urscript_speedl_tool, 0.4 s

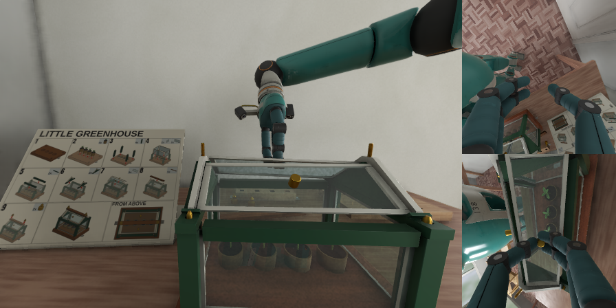R 86 50 289, -5 82 -57, 6 57 82, 1, tips 0 -10 145, 12 6 146, -12 10 147. L -328 -67 -88, 0 100 0, -79 1 61, 28, tips 0 23 146, 12 -22 146, -12 -22 147. Base. Head -38 8. Camera 246, 0 14 99, 100 0 0

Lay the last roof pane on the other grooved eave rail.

speedl(in_tool([-0.003, -0.007, 0.000, -0.01, 0.00, -0.06]), a=5) # right
rq_move(254) # right
set_thumb([0.000, 0.000, 0.000]) # right
set_index([0.000, 0.000, 0.000]) # right
set_middle([0.000, 0.000, 0.000]) # right
speedl(in_tool([0.000, 0.000, 0.000, 0.00, 0.00, 0.00]), a=5) # left
rq_move(198) # left
set_thumb([0.000, 0.000, 0.000]) # left
set_index([0.000, 0.000, 0.000]) # left
set_middle([0.000, 0.000, 0.000]) # left
set_base([0.000, 0.000, 0.000])
set_head([0.00, 0.00])
